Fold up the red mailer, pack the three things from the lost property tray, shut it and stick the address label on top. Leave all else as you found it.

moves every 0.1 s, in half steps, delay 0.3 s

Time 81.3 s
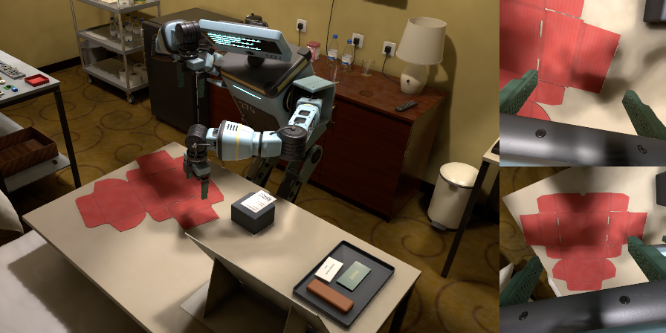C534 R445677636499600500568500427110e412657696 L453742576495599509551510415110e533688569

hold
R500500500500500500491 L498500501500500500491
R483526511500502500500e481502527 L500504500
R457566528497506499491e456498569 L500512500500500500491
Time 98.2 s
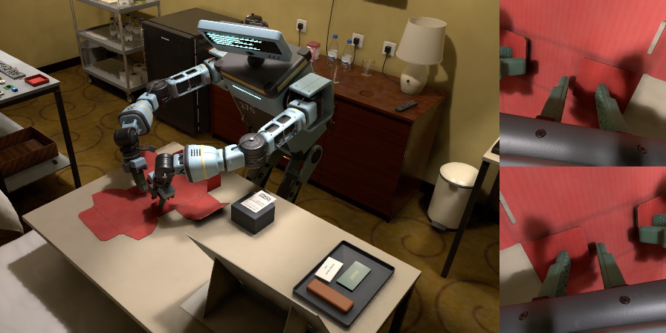C534 R396771610525593473563464431035e403708698 L414771591476593527563536431035e503709587

R491454510507500506500 L566450487478500489500e550450458
R486458514509500505500 L575474511479498496500
R482460520509500507500 L576492539481498501500
R477466524510500509500 L576506556483498505503
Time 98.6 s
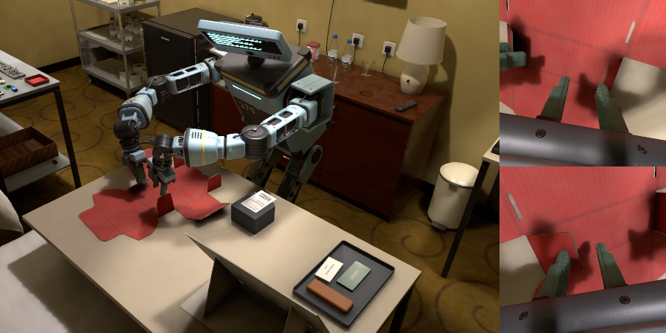C534 R396762610521595476564468430035e402702698 L419753587484597516566523428035e505698584

R474472526513500510500 L576508560483500505500
R474478526514500509503 L576508560483500507500e544484480
R478486520514498507500 L576508562483498507500
R479498513516498507500 L577508564485498506500
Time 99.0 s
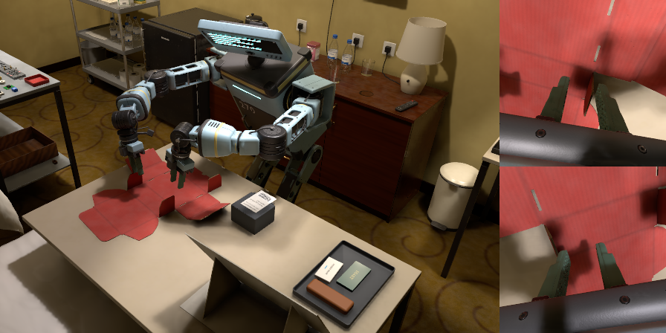C534 R392753614516597482566476428034e401696699 L435751593483599501567512427036e519692574

R481508507517500506500 L577508564484498504500
R484508504517500506500 L576508560483498505500e504494499
R484510504517498506500 L576508562483498505503e491492504
R487508505514500503503 L566506551485500506500e489496504
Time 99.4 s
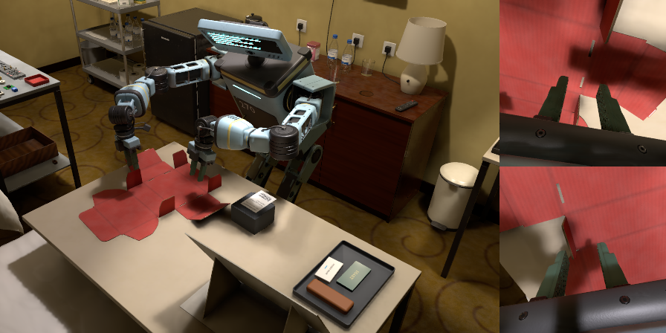C534 R387751619510599493567488427037e402693696 L452752607478597489567507426038e528690570

R493504503507500501500 L535502527
L510502509
hold
hold
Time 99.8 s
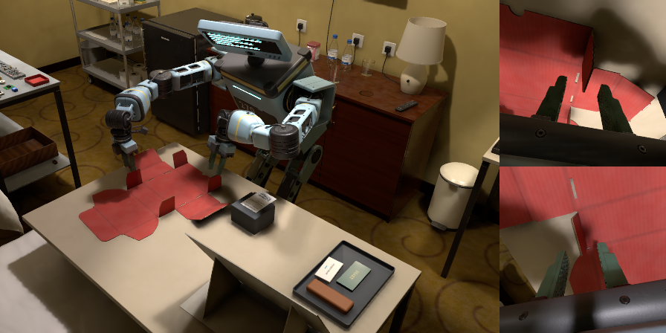C534 R384752620507600505568499426041e408693688 L468753619473593476568501426041e528689571

hold
hold
R501522502500500500493 L496520495500498500493
R501544502 L493542492
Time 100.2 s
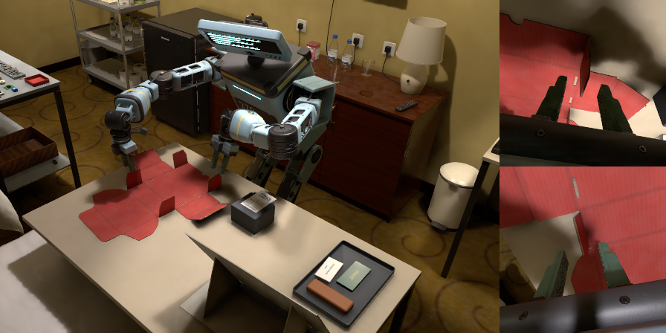C534 R383753620507600506568500426040e409693688 L469754620473593476567500426041e527689571

R501556502500498500493 L493550492499498498493
R501548502 L493546492
R501530504500500500495 L496528495500500500495
R501510502 L499510498
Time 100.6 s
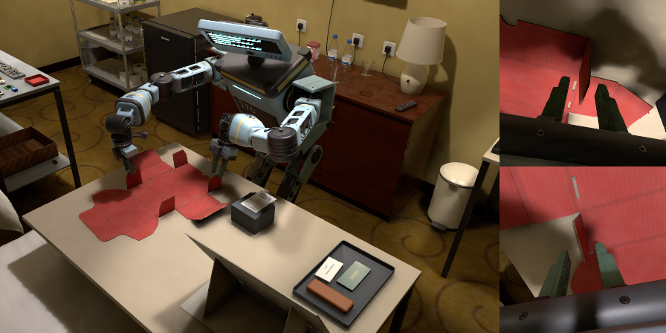C534 R384759620507600506568500427028e409696688 L468759619474593476568500427028e527692571

hold
R500500500500500500493 L501500502500500500493
hold
R500500500500500500495 L500500500500500500494
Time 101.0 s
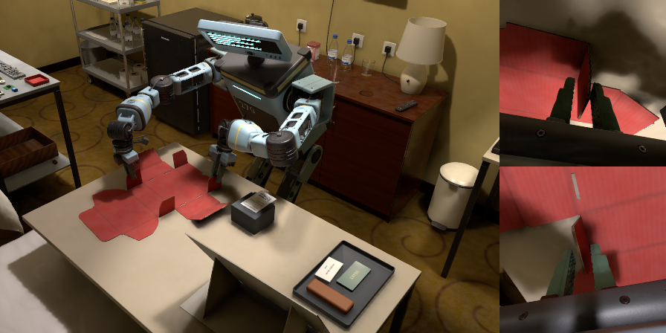C534 R384764621507600506568500427021e409699688 L467764618474593475568500427022e526696571

hold
R500500500500500500497 L500500500500500500497
hold
R498500501500500500497 L500500500500500500497
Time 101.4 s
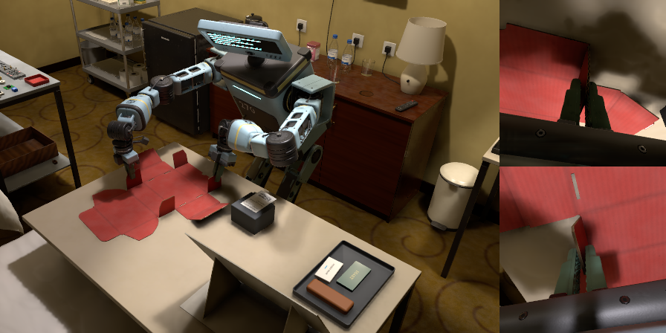C534 R384764621507600506568500427009e409699688 L467764618474593475568500427008e526696571

hold
R496500501500500504500 L501500497501498497500
R499496503494500511500 L499498496507498491504
R503492503486500519500 L493494494514498481500e496482501
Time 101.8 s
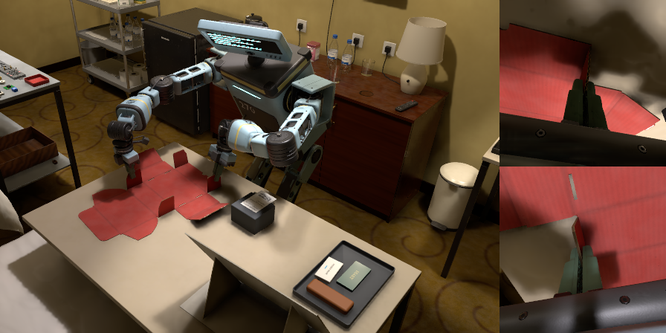C534 R384764620507600506568499427002e409699688 L467764619473593476568501427002e526696571

R505490507480500525504 L489490494521498477500e496482501
R508488510476500527500 L488490492524498473500
R511490513474500527500 L489490489524498473500
R511492513474500527500e471476561 L487492488526498474500
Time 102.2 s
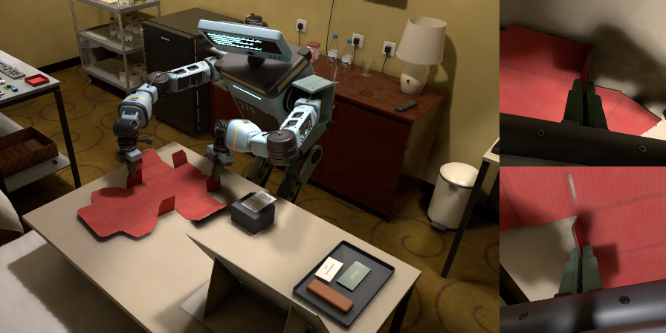C534 R385763621498600499568500427002e404698694 L466763618482597483568500427003e527695571

R513494512474498526500 L485496489526498474500
R513496512474498527500 L484498487526498474500
R519500514477498524500 L483500485525498475500
R519502516484498515500 L481504484523498476500
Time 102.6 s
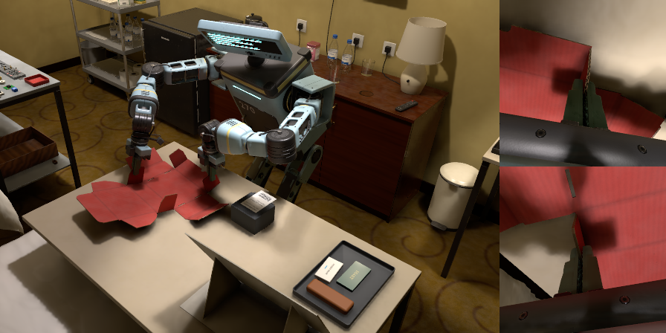C534 R387761623478596480568501426003e396693708 L463762616502600501568500427003e526694571

R522508517493498505500 L480508482520498479500
R527512519501498497500 L477512481516498485500
R532518522509498490500 L474518478511498489500
R532524522513496484500 L473524476508498493504
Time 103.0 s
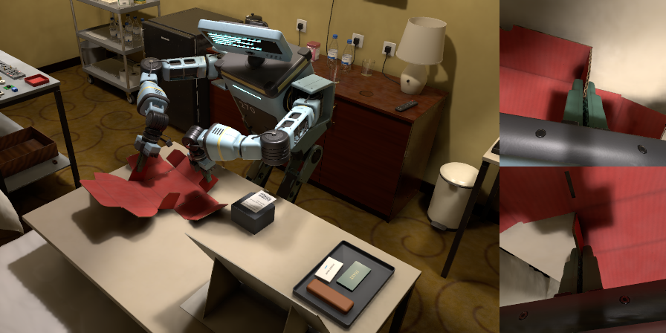C534 R390760626463587466568500426003e393691716 L461760613522596520568500426003e521697574

R533530523515496483500 L474528478
R532536522516496481500 L474534478500496500500e479510513
R530542522514498481500 L477536479
R527546519513498484504 L477540479
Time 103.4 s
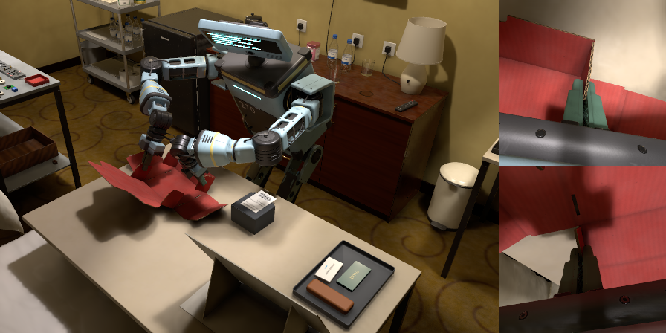C534 R395761631467589470567500426003e392691718 L456762608530591528568500426003e514700577

R522544517 L481538484
R521538515500498500500 L485528489502498499500
R518528512494496502500 L491518495504498499500
R511518506
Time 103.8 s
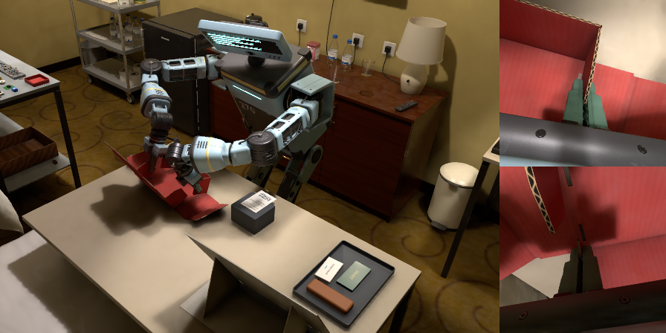C534 R400767635475594478567501426003e392693718 L451767604531591529568500427003e510702580

Re501496497 L497508499498500501500
hold
hold
hold
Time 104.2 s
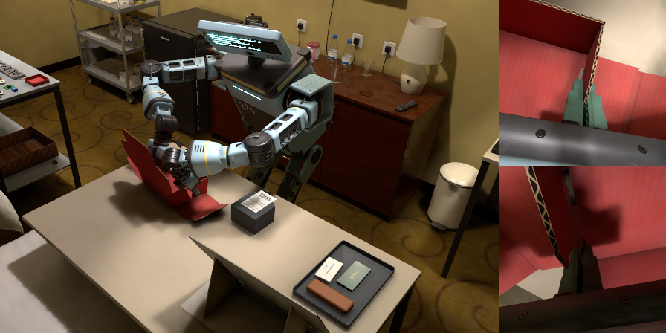C534 R402771637473593475568500427003e392696720 L450770603533589531568500427003e508705582

R511512506499498503507 L494510496500498500507
R518518512496498506500 L491514495502500499500
R517516510 L496516500500504500500
R510510503499498498507 L503516507500508500507
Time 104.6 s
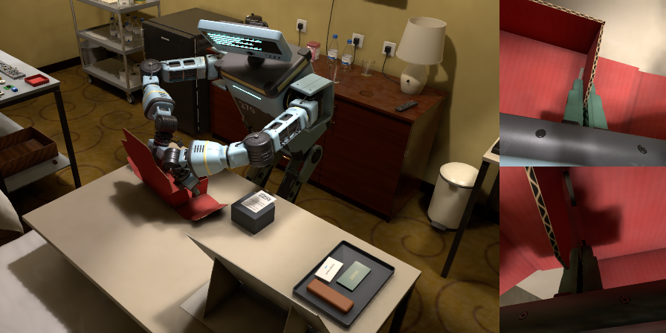C534 R402771637472593474568500427003e392694719 L450770603533589531568500427003e507704582

L508524510502506499500
R504506500501498497510 L511530511503502497500
R504504499501498497505 L511530511
R497496499
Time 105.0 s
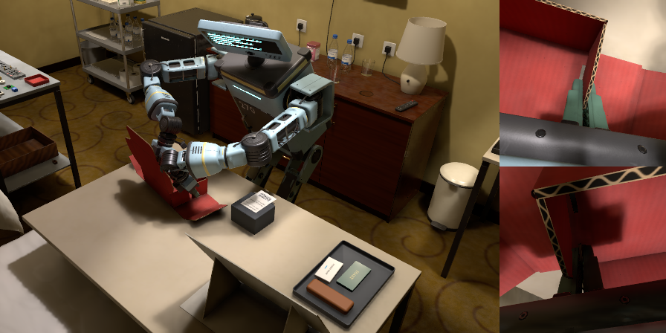C534 R404772639469591472568500427004e392696720 L450771603535589530565500424004e506706584

R497492499502500499505
R497484499504500499500
R498452501509504490500
R497418508515508479500
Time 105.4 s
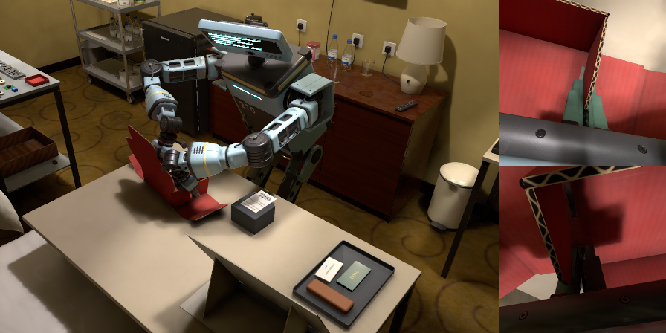C534 R405772639471591472568500427009e392696720 L450772603534589529565500424003e506706584

R487416527516506470500
R475436545511502463497
R464458560506500461500
R456472567502498461500
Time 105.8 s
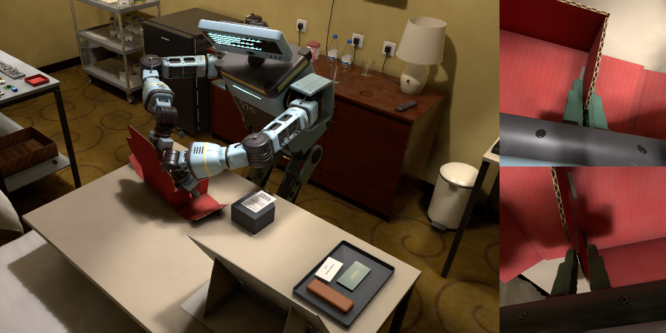C534 R405760640479596480566499425014e392690721 L450772604534589529565500424003e506706583

R448488575497496467500
R439500580493496473500
R435516580489498478500e505518588
R433528576488500485497
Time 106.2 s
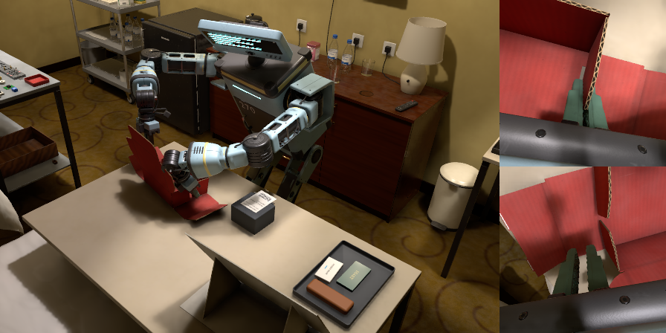C534 R397751654506598483564483425011e389688736 L450772604534589529565500424003e507706583

R442548564489500489500
R455566548490500491497
R478588522493500494500
R497596499497500497506
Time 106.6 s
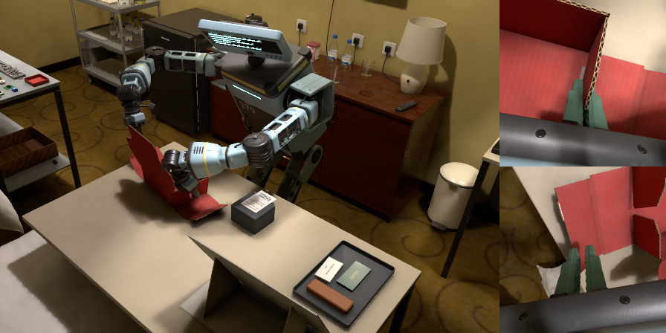C534 R384755671520595476561468428007e390692756 L450772604534589529565500424003e507706583

R503566492
hold
L509522505
R499500498
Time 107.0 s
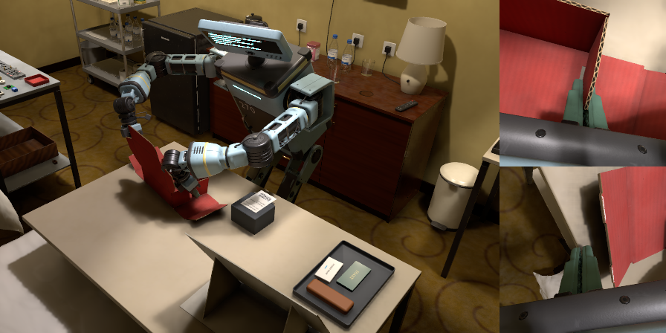C534 R381773675525593472560463429003e391700760 L450772604534589529565500424003e507706583

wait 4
R497502497
hold
hold
R499502498
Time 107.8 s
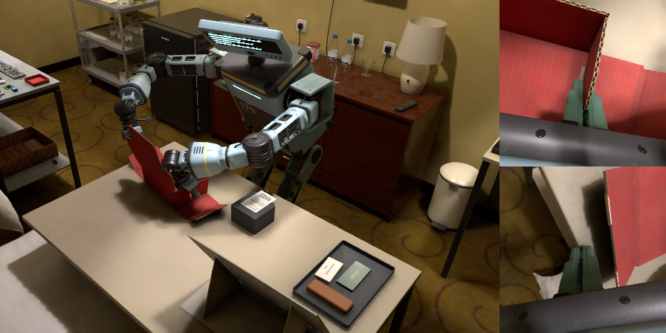C534 R380773675524593471560463429003e391701760 L450772604534589529565500424003e507706583

hold
L507522506506502493504
L506526504503502497500
L503528503499502498500
L503530501498500501500
L503530501499500503500
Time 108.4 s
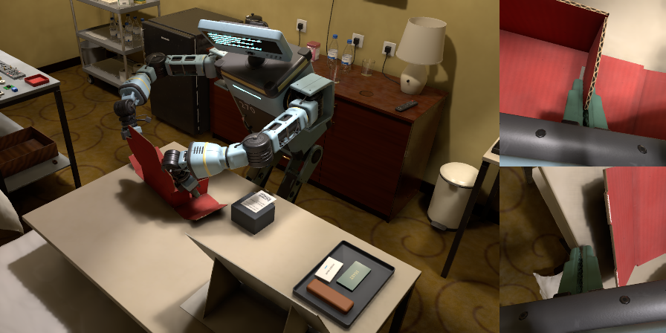C534 R380773674524593471560463429003e391702759 L450772604534589529565500424003e507706583

L503528503
hold
hold
R498452512500502500497e502474521 L506524504504500494508
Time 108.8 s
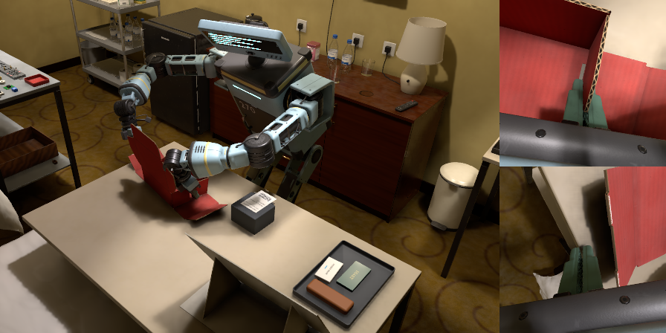C534 R380773674524593471560463429003e391702759 L450774603530592526565500424003e508706582

R503406518503504501500e504458533
R520404492509504505500e500458504 L506524504
R544432454513502510500e491466461
R562460424516500513500e486472426
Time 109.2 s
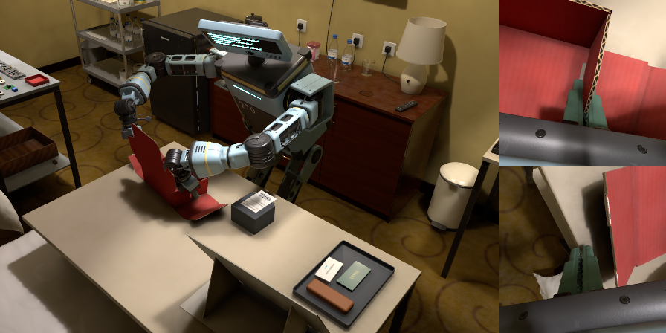C534 R380770675524593471560463429003e391700761 L450774603529592525565500424003e508706582

R571478414518500512500e486476400 L506524504504502494500
R577486413518500512500e492474389
R580494421519500514500
R581514433519500514500 L506522504
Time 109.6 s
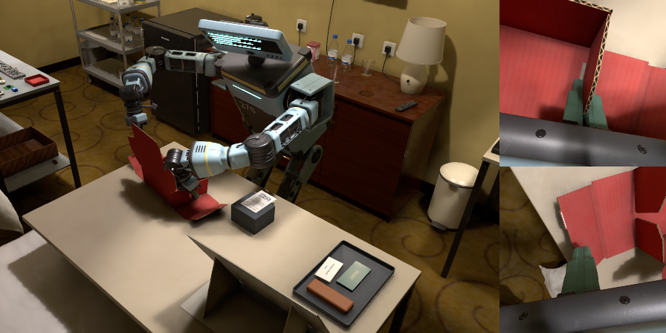C534 R389754668517596478561473425000e390692755 L449774603529592525565500424003e508706582

R577532446516500513500
R542532466509500507500
R509522484
R491516493
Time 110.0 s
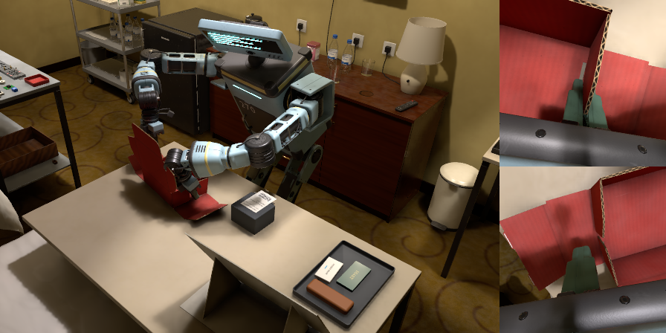C534 R406753652506599492563490423000e390688731 L449774603529593525565500424003e508706582

R489514494
R491514495
R489508500
R472484517494500496500
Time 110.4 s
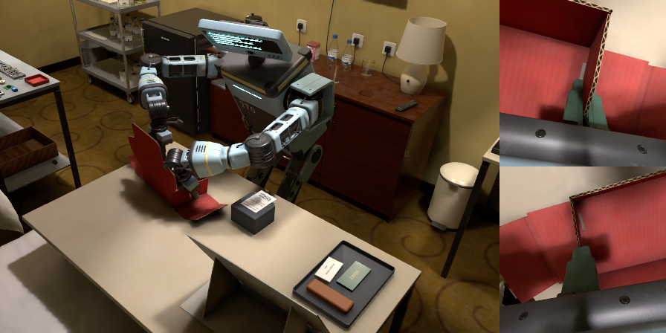C534 R412757647503600496563495422000e391689722 L449774603529593525565500424003e508706582

R449458540487500490510
R429462560481500486507e487492608
R417490574481500484508
R415512583481500484500
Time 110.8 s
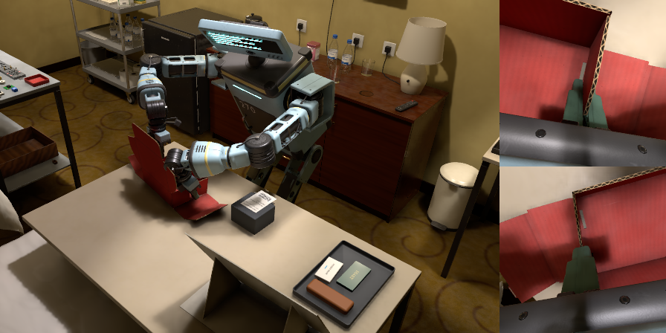C534 R409757648504600495563493422000e391689725 L449774603528593525565501424003e508706582

R421522588483500485500
R427534583485500489500
R438552572487500490500
R465584537490500491500e508528531
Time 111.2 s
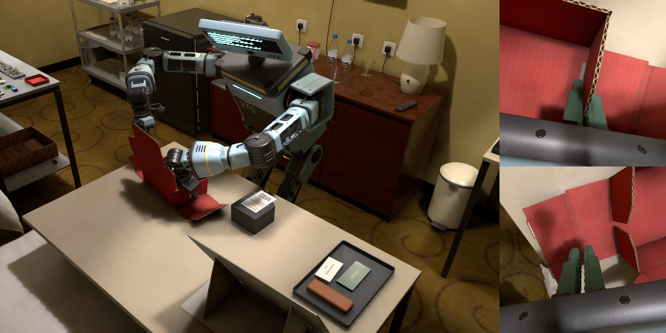C534 R393753663515597481561476425006e389691749 L449774603528593525565500424003e508706582

R493604503496500495504
R503574490499500498504
R500528496500500500497
hold
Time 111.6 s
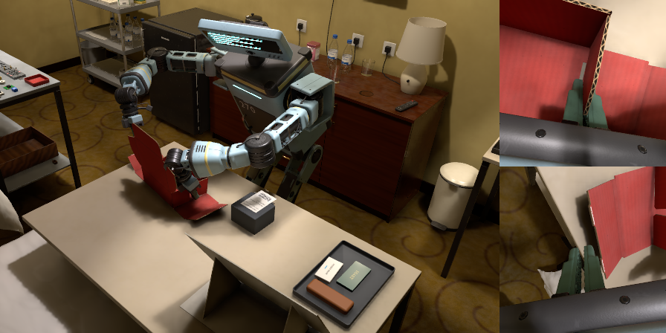C534 R381764678523593471558463428006e392697764 L449774603528593525565500424003e508706582

R499502498
hold
hold
hold
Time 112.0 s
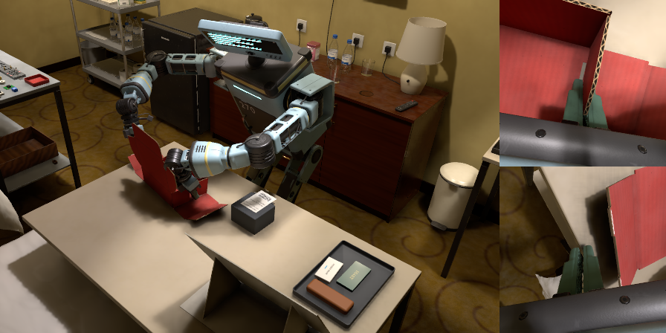C534 R382773677524593471558462428004e392700762 L449774603528593525565500424003e508706582

R523504465
R548506436
R552506432
R548502442499500498508 L507522506508502493508
R538494455493498494500 L504522509508500493508
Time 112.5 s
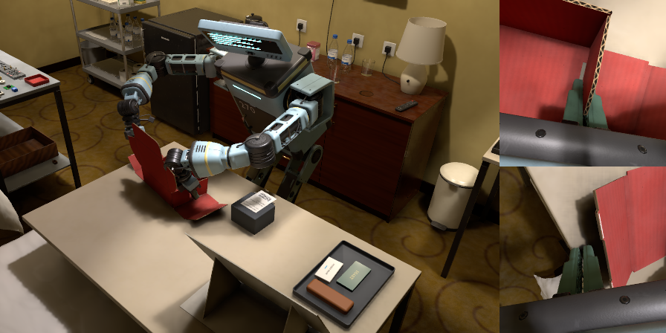C534 R385773672524593471558462428004e391701761 L449774603528593525565500424003e508706582

R528482467490498491518 L504522509509498494508
R511458478487500490500e501486513
R516452481485500489520 L507522506506500493500
R528454472484500487500
